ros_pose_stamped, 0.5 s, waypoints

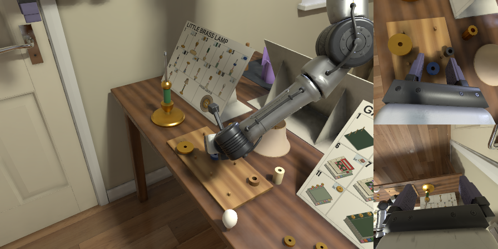R 634 -225 408, 0 0 -100, 0 -100 0, 94. L 266 203 64, -26 -70 -67, -94 35 0, 49. Base. Camera 688 705 615, -43 -68 -59, -85 53 0
right_pose: {position: {x: 0.6336, y: -0.2252, z: 0.4080}, orientation: {x: 1.000, y: 0.000, z: 0.000, w: 0.000}}
right_gripper: {position: 0.0940}
left_pose: {position: {x: 0.2660, y: 0.2033, z: 0.0642}, orientation: {x: 0.520, y: -0.750, z: 0.233, w: 0.336}}
left_gripper: {position: 0.0491}
base: {forward: 0.0000, left: 0.0000, turn_left: 0.000}

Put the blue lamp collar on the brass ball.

right_pose: {position: {x: 0.6335, y: -0.2251, z: 0.4079}, orientation: {x: 1.000, y: 0.000, z: 0.000, w: 0.000}}
left_pose: {position: {x: 0.2667, y: 0.2021, z: 0.0373}, orientation: {x: 0.521, y: -0.750, z: 0.232, w: 0.336}}
left_gripper: {position: 0.0441}
